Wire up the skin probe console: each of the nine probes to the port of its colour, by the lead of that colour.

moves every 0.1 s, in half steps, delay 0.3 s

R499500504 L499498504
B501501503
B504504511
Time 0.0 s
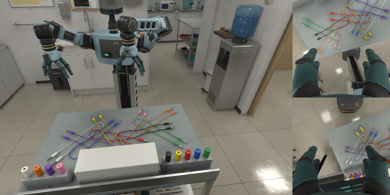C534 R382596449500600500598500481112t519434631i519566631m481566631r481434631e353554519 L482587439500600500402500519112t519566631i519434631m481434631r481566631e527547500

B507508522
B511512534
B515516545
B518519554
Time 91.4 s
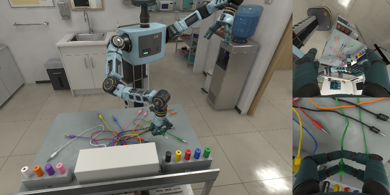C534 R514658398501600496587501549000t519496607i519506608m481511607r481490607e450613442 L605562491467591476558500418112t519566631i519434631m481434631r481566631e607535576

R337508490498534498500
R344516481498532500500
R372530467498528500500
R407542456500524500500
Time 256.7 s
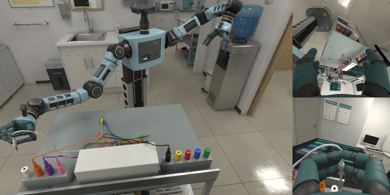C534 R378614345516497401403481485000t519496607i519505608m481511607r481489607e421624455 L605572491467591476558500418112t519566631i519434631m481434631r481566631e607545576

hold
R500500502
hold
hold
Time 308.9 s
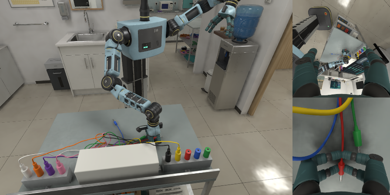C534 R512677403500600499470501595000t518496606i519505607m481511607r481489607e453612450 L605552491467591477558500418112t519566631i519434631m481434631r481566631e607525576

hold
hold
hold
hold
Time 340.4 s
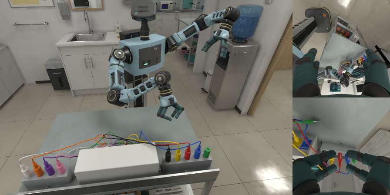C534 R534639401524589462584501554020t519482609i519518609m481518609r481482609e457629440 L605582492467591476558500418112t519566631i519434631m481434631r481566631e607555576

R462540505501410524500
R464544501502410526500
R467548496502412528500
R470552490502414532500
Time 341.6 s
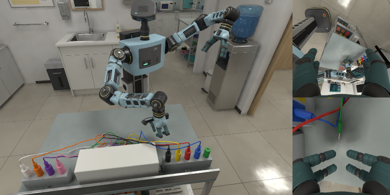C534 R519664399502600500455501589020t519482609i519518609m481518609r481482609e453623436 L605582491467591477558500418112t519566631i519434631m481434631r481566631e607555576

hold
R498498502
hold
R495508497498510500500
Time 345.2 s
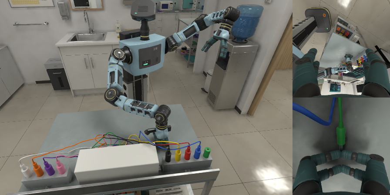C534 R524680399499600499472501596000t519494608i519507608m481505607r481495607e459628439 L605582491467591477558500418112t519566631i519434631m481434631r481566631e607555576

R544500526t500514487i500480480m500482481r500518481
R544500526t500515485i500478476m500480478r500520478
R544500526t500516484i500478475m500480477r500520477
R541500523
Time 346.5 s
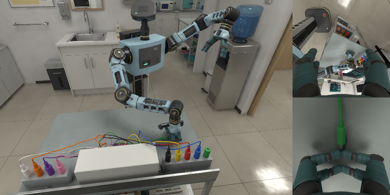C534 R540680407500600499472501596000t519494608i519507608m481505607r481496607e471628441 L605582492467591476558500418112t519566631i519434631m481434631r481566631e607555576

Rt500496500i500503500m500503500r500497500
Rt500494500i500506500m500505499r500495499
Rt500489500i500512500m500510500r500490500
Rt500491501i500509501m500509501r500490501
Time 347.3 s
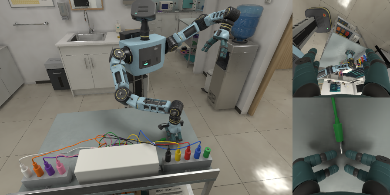C534 R540680408500600499472501596018t519482609i519517609m481516608r481484608e471628441 L605582492467591476558500418112t519566631i519434631m481434631r481566631e607555576

R498474500
R498448500500498500500
R500412500500494500500
R499384496500492500500
R486364490500488500500
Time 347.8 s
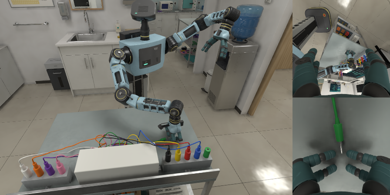C534 R540679407500600499472501596020t519482609i519518609m481518609r481482609e471628441 L605582492467591476558500418112t519566631i519434631m481434631r481566631e607555576

R470358486500486500500e483428464
R447370483500482502500e456418460
R433398481500482502500e440418462
R444454486502486502500e446442475
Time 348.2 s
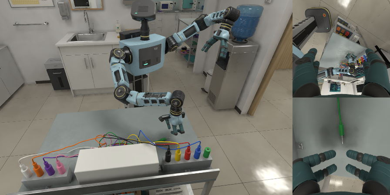C534 R540662407501600499468501595020t519482609i519518609m481518609r481482609e471622438 L605582492467591476558500418112t519566631i519434631m481434631r481566631e607555576

R465502493e464474489
R486524498
hold
hold
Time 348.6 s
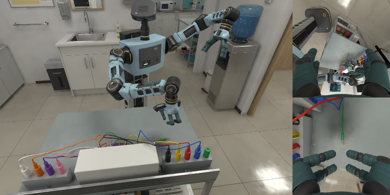C534 R531644404500600498459502591020t519482609i519518609m481518609r481482609e462610432 L605582492467591476558500418112t519566631i519434631m481434631r481566631e607555576

hold
hold
R476500505
R458506506
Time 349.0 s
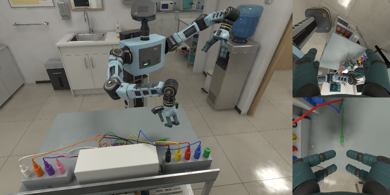C534 R530647403500600499457501591020t519482609i519518609m481518609r481482609e460609431 L605582491467591477558500418112t519566631i519434631m481434631r481566631e607555576

R445526508
R445550508502498500500
R460576505
R480590503
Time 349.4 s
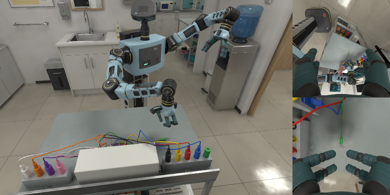C534 R527647404500600499458501591020t519482609i519518609m481518609r481482609e457610431 L605582491467591476558500418112t519566631i519434631m481434631r481566631e607555576

R494598503500500500500
R498596502
R498584502
R498566500
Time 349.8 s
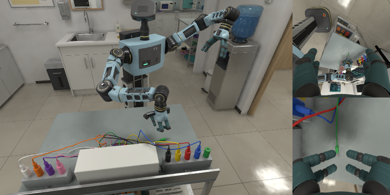C534 R520660404500600500457500590020t519482609i519518609m481518609r481482609e450615433 L605582491467591476558500418112t519566631i519434631m481434631r481566631e607555576

R504540487
R511520476
R513518476
R508524485
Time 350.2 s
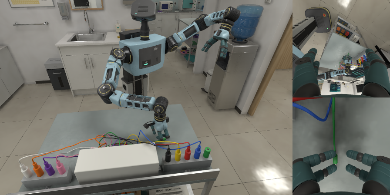C534 R520674404500600500457500590020t519482609i519518609m481518609r481482609e450620435 L605582491467591476558500418112t519566631i519434631m481434631r481566631e607555576

R503528494
R498526498
R498516500
hold
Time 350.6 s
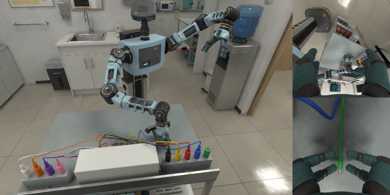C534 R522677401500600500457500590020t519482609i519518609m481518609r481482609e453620435 L605582491467591476558500418112t519566631i519434631m481434631r481566631e607555576

hold
hold
Rt500505500i500495500m500495500r500505500
hold
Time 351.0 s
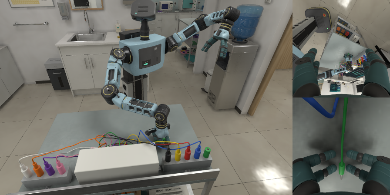C534 R522680400500600500457500590020t519482609i519518609m481518609r481482609e454621435 L605582492467591476558500418112t519566631i519434631m481434631r481566631e607555576

hold
Rt500504501i500496501m500496501r500504501
Rt500504501i500496501m500501501r500499501
Rt500505500i500495500
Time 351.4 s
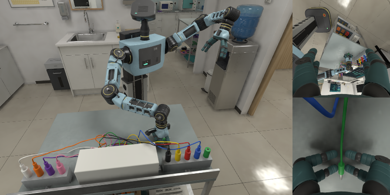C534 R522681400500600500457500590012t519486609i519514608m481514609r481486609e454621435 L605582492467591476558500418112t519566631i519434631m481434631r481566631e607555576

Rt500505500i500495500r500499500
Rt500505500i500495500m500501500
Rt500505500i500495500
Rt500503498i500495497m500495497r500505497
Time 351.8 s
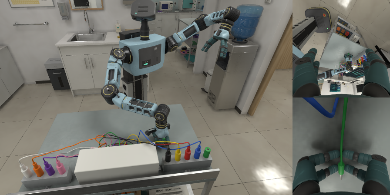C534 R522680400500600500457500590002t519491609i519509609m481514609r481486609e454621435 L605582492467591476558500418112t519566631i519434631m481434631r481566631e607555576

Rt500510491i500484487m500483488r500516488
Rt500516484i500477475m500476477r500523477
Rt500517482i500476472m500476475r500524475
hold
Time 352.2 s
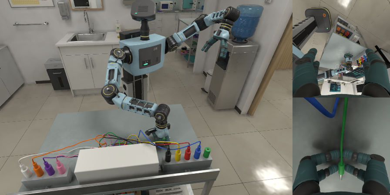C534 R522680400500600500457500590000t519493609i519508609m481512608r481488608e454621435 L605582492467591476558500418112t519566631i519434631m481434631r481566631e607555576

R498498502t500514486i500478476
R498490502t500513488i500480478
R498478502
R498458502
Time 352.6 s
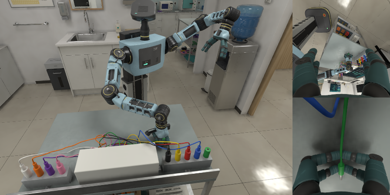C534 R522681400500600500457500590000t519496606i519505606m481511607r481489607e454621435 L605582491467591477558500418112t519566631i519434631m481434631r481566631e607555576

R498444502
R498440502
R498448502
R498464500
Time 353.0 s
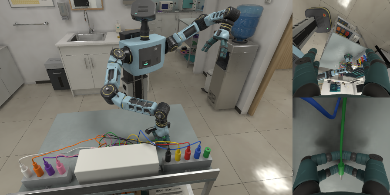C534 R522675400500600500457500590000t519496606i519505606m481511607r481489607e453619434 L605582491467591477558500418112t519566631i519434631m481434631r481566631e607555576

hold
hold
hold
hold
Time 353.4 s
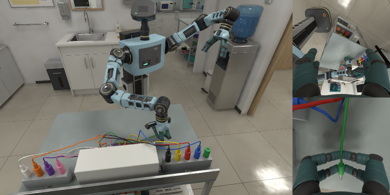C534 R522669400500600500457500590000t519496606i519505606m481511607r481489607e453617434 L605582491467591476558500418112t519566631i519434631m481434631r481566631e607555576

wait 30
R514508510500502500500
R528518516
R544530524500504500500
R548534526
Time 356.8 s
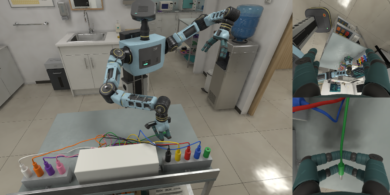C534 R522669400500600500457500590000t519496606i519505606m481511607r481489607e453617434 L605582491467591477558500418112t519566631i519434631m481434631r481566631e607555576

R552534527500504500500
R552532527
R548528526
R541524523498502498500
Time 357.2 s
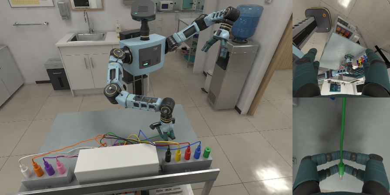C534 R529674404500600500459500591000t519496606i519505606m481511607r481489607e458619434 L605582491467591477558500418112t519566631i519434631m481434631r481566631e607555576

R533518518
R524514513
R513506508
R507502505
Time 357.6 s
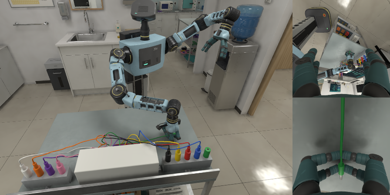C534 R538679408500600500460500592000t519496606i519505606m481511607r481489607e467622437 L605582491467591477558500418112t519566631i519434631m481434631r481566631e607555576

hold
hold
hold
Rm500478476r500523476
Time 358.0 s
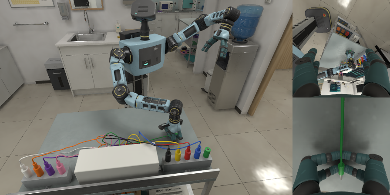C534 R540680409500600499460501592000t519496606i519505606m481511607r481489607e469622437 L605582491467591476558500418112t519566631i519434631m481434631r481566631e607555576

Rt500508493i500486486m500483484r500518484
Rt500496499i500500497m500495495r500505495
Rt500487503i500512502m500505501r500495501
Rt500486504i500514503m500507502r500493502
Rt500489503i500515503m500507502r500493502
Rt500496501i500507502
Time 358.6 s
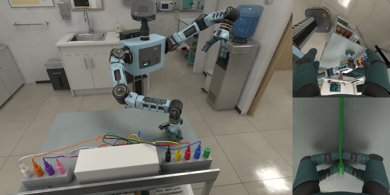C534 R540680409500600499460501592000t519493606i519506606m481512608r481488608e469622437 L605582492467591476558500418112t519566631i519434631m481434631r481566631e607555576

Ri500502501m500502500r500499500
hold
Ri500499500m500499500
R496500501
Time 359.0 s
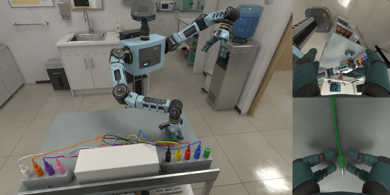C534 R540680409500600499460501592022t519481609i519519609m481519609r481481609e469622437 L605582492467591476558500418112t519566631i519434631m481434631r481566631e607555576

R496504499
R494506499502500502500
R494506499
hold
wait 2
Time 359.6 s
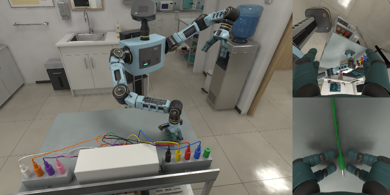C534 R540680409500600500460500592020t519482609i519518609m481518609r481482609e469622437 L605582492467591476558500418112t519566631i519434631m481434631r481566631e607555576

Rt500505500i500495500m500495500r500505500
hold
hold
Rt500504501i500495501m500495501r500504501
Rt500504501i500495501m500501501r500499501
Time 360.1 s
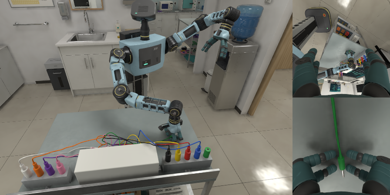C534 R540681409500600500460500592014t519485609i519515609m481515609r481485608e469622437 L605582492467591476558500418112t519566631i519434631m481434631r481566631e607555576

Rt500505500
Rt500505500i500495500
Rt500505500i500495500m500501500
Rt500503498i500495497m500494497r500506497
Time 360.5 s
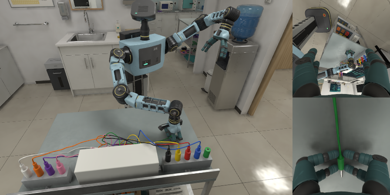C534 R540680409500600500460500592004t519490609i519510609m481514609r481486609e469622437 L605582492467591476558500418112t519566631i519434631m481434631r481566631e607555576

Rt500510491i500485486m500483487r500517487
Rt500515484i500477475m500476477r500524477
Rt500516483i500476473m500476474r500524475
R500500502m500477475r500523476
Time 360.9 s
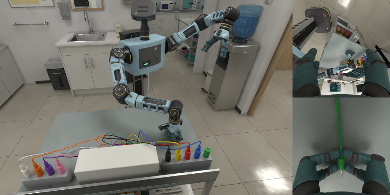C534 R540680409500600500460500592001t519492609i519509609m481513609r481487608e469622437 L605582492467591476558500418112t519566631i519434631m481434631r481566631e607555576

R513500508t500514487i500480478m500477476
R528500514i500481480
R541500521
R548498524
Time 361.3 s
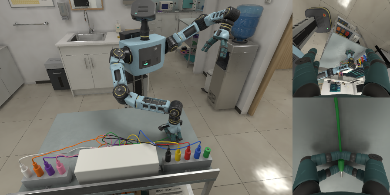C534 R540681409500600500460499592000t519495605i519504605m481511607r481489607e469622437 L605582492467591476558500418112t519566631i519434631m481434631r481566631e607555576

R546498524i500481479
R541498521i500480478
R526498513t500512490i500482482m500479480r500521481
Rt500510492i500485486m500482484r500518485
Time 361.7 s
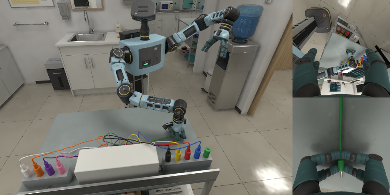C534 R547681412500600501460499592000t519495606i519504606m481511607r481489607e474622439 L605582491467591477558500418112t519566631i519434631m481434631r481566631e607555576

hold
R498498502
hold
hold
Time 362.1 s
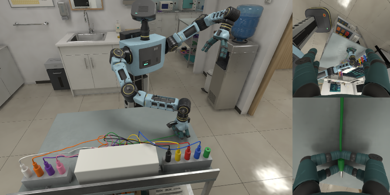C534 R551681414499600501460499592000t519494607i519505607m481511608r481489608e480622440 L605582492467591476558500418112t519566631i519434631m481434631r481566631e607555576

Rt500509492i500487487m500483486r500517486
Rt500501498i500496495m500491494r500508494
Rt500491501i500508501m500502500r500498500
Rt500488502i500513502m500507501r500494501
Rt500488502i500513502m500507501r500493501
